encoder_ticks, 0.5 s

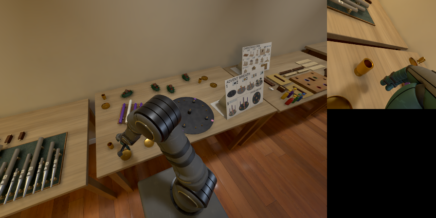R joints -31 26 -1 128 0 -11 1, 414 219 83, 0 0 -100, 87 49 0, 80, tips 13 -7 104, 18 86 105, 3 86 105. Torso joints 595. Base. Head -22 48. Camera 12 130 766, 62 -25 -74, -37 -93 0
1691,2343,2033,3508,2052,1922,2057,80,13,-7,104,18,86,105,3,86,105,595,0,0,2048,1798,2594

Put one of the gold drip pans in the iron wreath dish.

1671,2374,2052,3550,2045,1851,2050,80,13,-7,105,18,87,105,3,85,105,595,0,0,2048,1798,2594
